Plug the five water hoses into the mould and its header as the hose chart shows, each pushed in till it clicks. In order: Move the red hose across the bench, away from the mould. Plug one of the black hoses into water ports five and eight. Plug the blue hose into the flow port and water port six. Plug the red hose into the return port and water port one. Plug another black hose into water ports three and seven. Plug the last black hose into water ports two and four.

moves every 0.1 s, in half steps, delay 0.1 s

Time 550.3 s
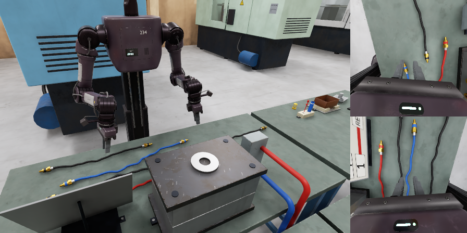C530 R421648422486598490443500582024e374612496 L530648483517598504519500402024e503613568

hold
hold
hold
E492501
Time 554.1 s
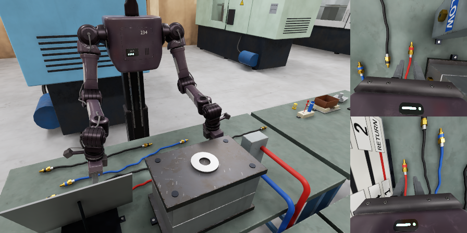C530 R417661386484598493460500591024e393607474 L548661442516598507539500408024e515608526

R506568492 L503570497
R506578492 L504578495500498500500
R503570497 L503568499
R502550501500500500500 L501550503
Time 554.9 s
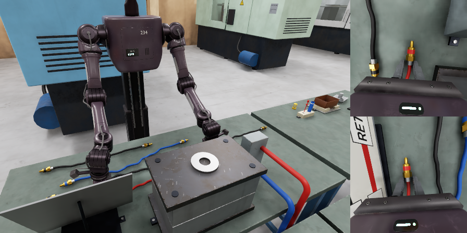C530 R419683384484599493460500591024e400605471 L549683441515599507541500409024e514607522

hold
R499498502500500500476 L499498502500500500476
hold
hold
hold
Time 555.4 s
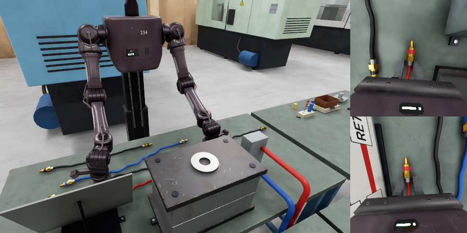C530 R419683384484599493460500591014e400605471 L549683441515599507541500409015e514607522

hold
hold
hold
hold
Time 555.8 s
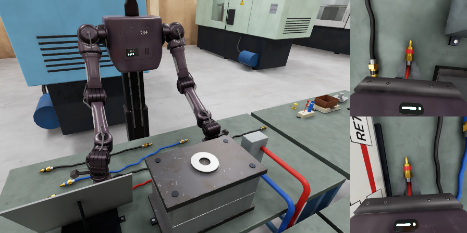C530 R419683384484599493460500591013e400605471 L549683441515599507541500409013e514607522

hold
hold
R500496506 L498496506
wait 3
R495472511 L497472507
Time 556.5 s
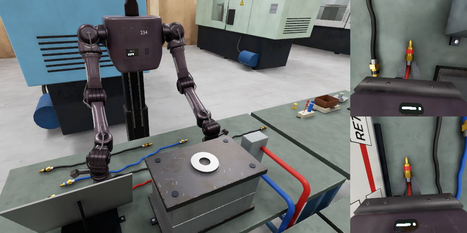C530 R419682384484599493460500591013e400605471 L549682442515599507541500409013e514607523

R491444522500502500500 L493444517
R485422537 L490424528500502500500
R480414548499502502500 L485414537
R473428565500504500500 L479428550501504498500
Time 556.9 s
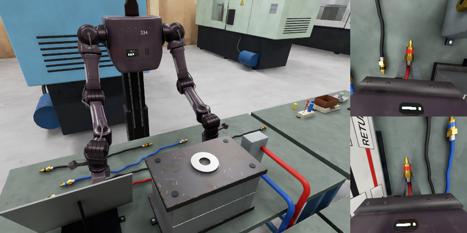C530 R417672388484599493460500592013e395608477 L547672444515599507540500408013e513609528

R464452580502506501500 L474452561
R459476593502506501500 L471476568502504501500
R459492598500506500500 L471492570502506501500
R458498600500506500500 L469500574500506500500
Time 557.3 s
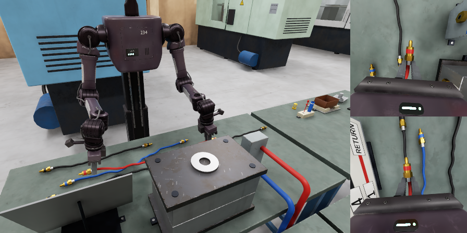C530 R409661407484599493464500593013e379613495 L541661459516599506537500407013e511613546

R456500599502506501500 L471500575500504500500e477506571
R458500600502506501500e454490585 L471500575500504500500
R458500600499506502500 L470500572500504500500
R457500597499506502500 L470500572500506500500
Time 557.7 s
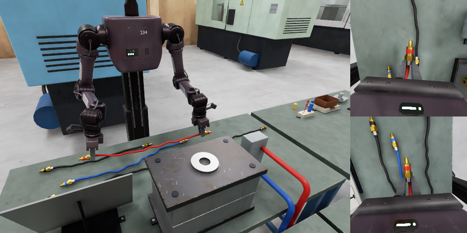C530 R400661429484599494468500595013e367610514 L535661475516599505533499406013e506613562

R459500593502506501500 L471500570
R466498581 L475498559502504501500
R476498563500504500500 L481498546
R485500535 L491500527500502500500
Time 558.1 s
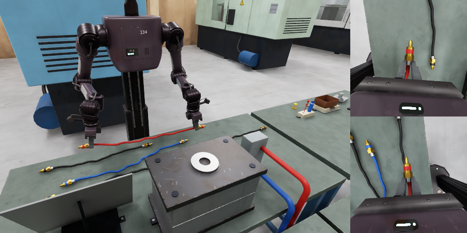C530 R392661446483598495471500596013e361605527 L529661487516599505530500405013e504611573

hold
hold
hold
hold
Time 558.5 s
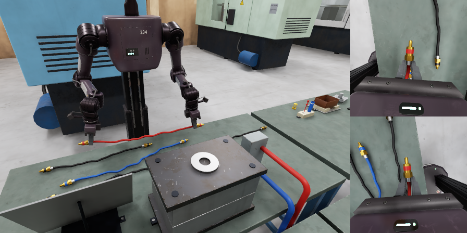C530 R390661450483598495473500596013e360603532 L528661490516599505529500404013e504610577

hold
L498498504
R498500504
hold
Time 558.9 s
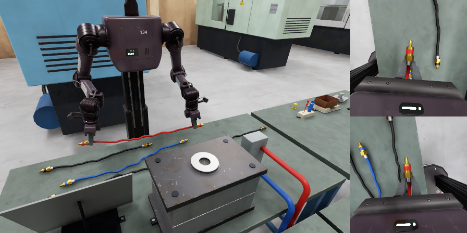C530 R390661451483598495473500596013e360603532 L528661490516599505530500404013e504610577

hold
hold
hold
B500502500
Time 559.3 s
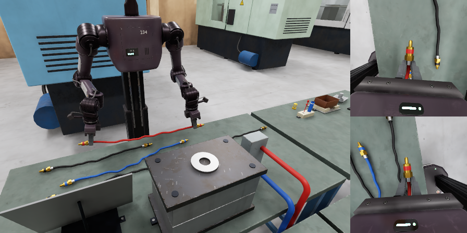C530 R390661451483598495473500596013e360603532 L528661490516599505530500404013e504610577

B500508500
R501498503 B500516500
B500525500
B500534501
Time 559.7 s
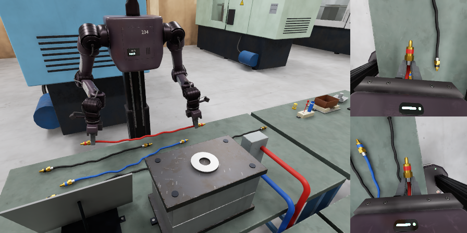C530 R394661452484599495473500596013e363603533 L531661492517598505529500404013e507610578

B499541501
B499547500
B500552500
B500556500
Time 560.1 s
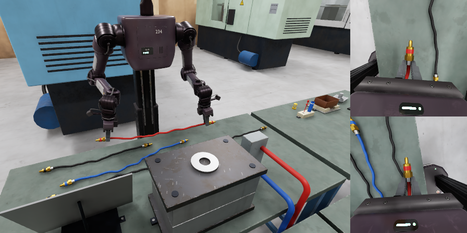C530 R412661460483598495472500596013e378603540 L549661500516599505530500405013e522610585

B499559501
B499562501
B500564501
B500563500
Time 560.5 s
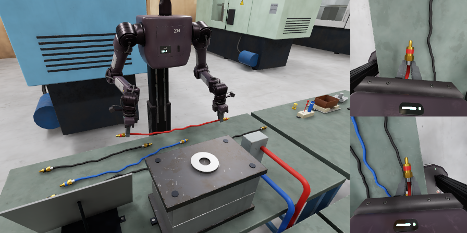C530 R437661470483599495472500596013e403603550 L574661510516599505530500405013e546610596

B499561500
B499559500
B500556501
B500551501
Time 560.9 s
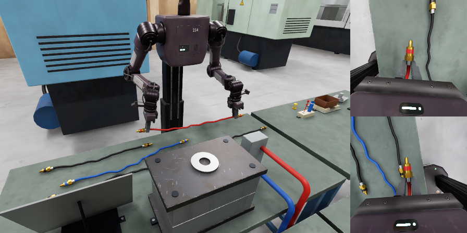C530 R462661481483598495472500596013e428603561 L599661521516599505530500405013e571610607

B499545500
B499538500
B500530500
B500522500
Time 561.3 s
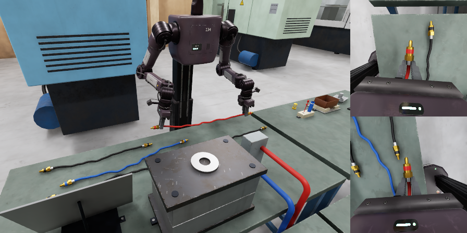C530 R480661489483598495472500596013e447603569 L617661529516599505530500405013e590610615

B500514500
B500506500
hold
hold
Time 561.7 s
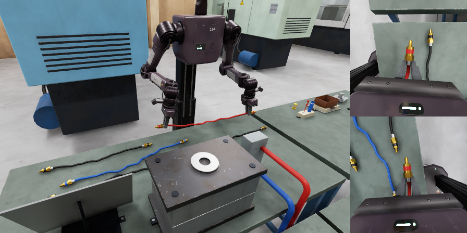C530 R484661491483598495472500596013e453603572 L621661531516599505530500405013e596610617

R497520501 L496518500
R497542501 L497544501
R497560501 L498564499
R496570500 L499572497
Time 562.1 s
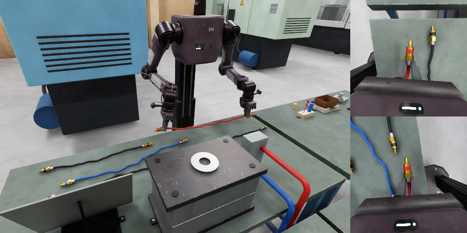C530 R483668490483599495472500596013e456604573 L620667531516599505530500405013e596610617

R496562500 L497562497
R496546498 L496546498
R496532500 L496530500
R497520503 L496520500
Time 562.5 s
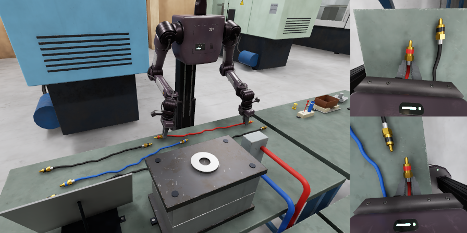C530 R482681490483598495472500596013e466607575 L620681530516599505530500405013e597610615

R499510502 L497510501
hold
hold
hold
hold
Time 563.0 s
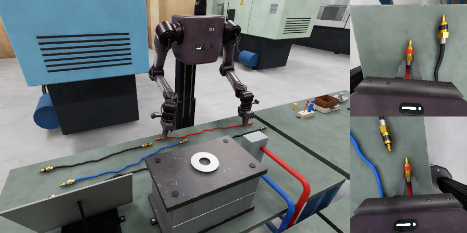C530 R482682490483598495472500596013e467607575 L620682530516599505530500405013e597610615

hold
R500498500
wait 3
R499498502500500500511 L499498502500502500511
hold
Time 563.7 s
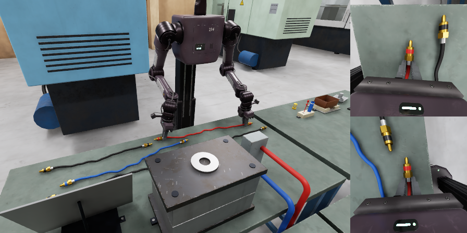C530 R482682490483598495472500596013e467607575 L620682530516599505530500405013e597610615

L499500502500500500500
hold
hold
L499498502
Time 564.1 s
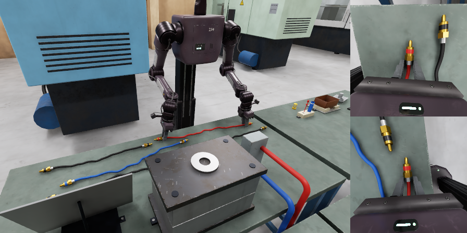C530 R482682490483598495472500596024e467607575 L619682530516599505529500404024e597611615

R499486502 L499484502
R499462502 L499460502
R504436500 L502436501
R513418495 L505418498500498500500
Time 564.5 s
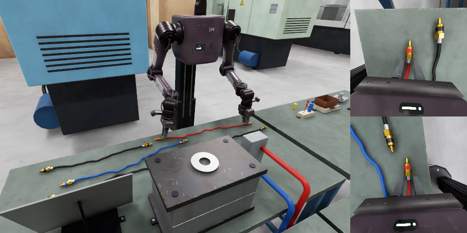C530 R483674489483598495472500596024e462606574 L620674530516599505529500404024e597610616

R537426485500496500500 L512424492500496500500
R565452471500494500500 L522450483500494500500
R584476462500492500500 L531476478500492500500
R592486459500490500500 L534488477500492500500
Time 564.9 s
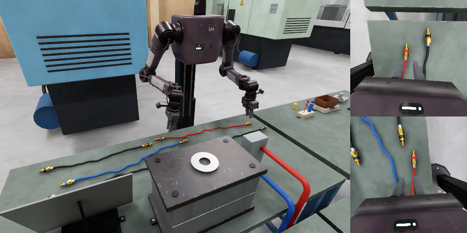C530 R493663485483598494469501595024e454606564 L623663527516599505533499406024e597611614

R593492459500490500500 L533494479500492500500
R593492461501490498500 L532494481500492500500
R590492462501490498500 L532492481500494500500
R591492460501492498500 L532492481501494498500
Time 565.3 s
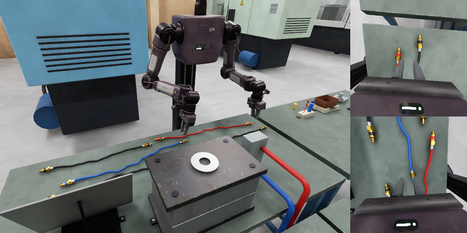C530 R516662474484598493461500592024e463611541 L631661521515599506539500408024e598613605

R593492461500492500500 L530494480501492498500
R593492459498490499500 L531494478500492500500
R583494464499490497500 L528492479498492499500
R566494472501492498500 L522492485498494499500
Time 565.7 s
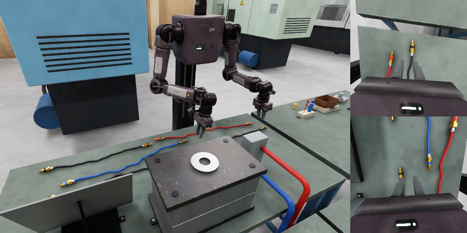C530 R536660465484598492455500589024e478612529 L638660516515599507544500410024e601613598

R542494483 L514496493
R516496494
hold
hold
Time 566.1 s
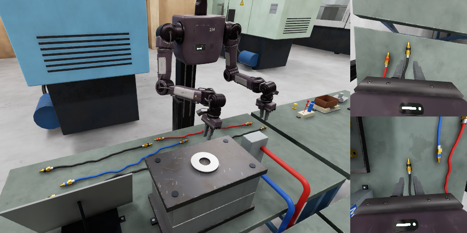C530 R542660463484598492453500588024e483612526 L640660515515599507545500411024e601613596

L497498501
hold
hold
L500500500
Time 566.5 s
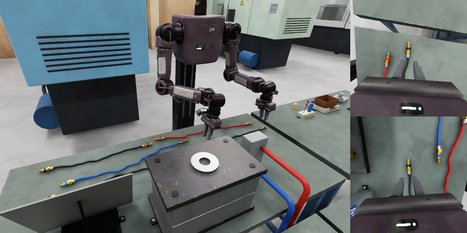C530 R541660463484598492453500589024e483612526 L640660515515599507545499411024e601613596

hold
hold
hold
R498522504 L499522502500498500500
R498548504 L498548504
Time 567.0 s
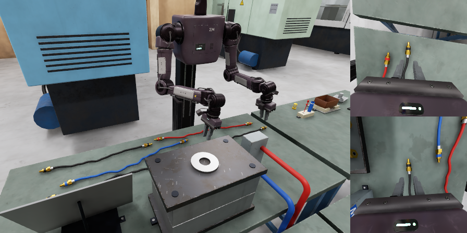C530 R541662463484598492453500589024e483612527 L641662515515599507546499411024e601613596

R498570504 L498568504500498500500
R498580504 L498578504
R498570504498500499500 L498570504
R498550504 L499550502
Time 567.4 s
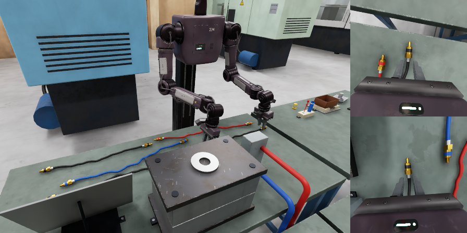C530 R541678463484598492454500589024e487613531 L641678515515599508547500412024e600614596

R498530504 L497528501
R497516501 L497514501
L497506501
hold
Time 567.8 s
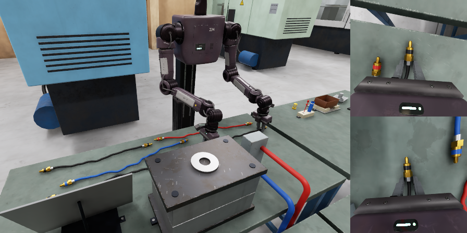C530 R541682463485598492454500589024e489613532 L640683515515599508546500411024e600614595

R499498502
R499498502500500500476 L499498502500500500476
hold
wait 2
R497500501
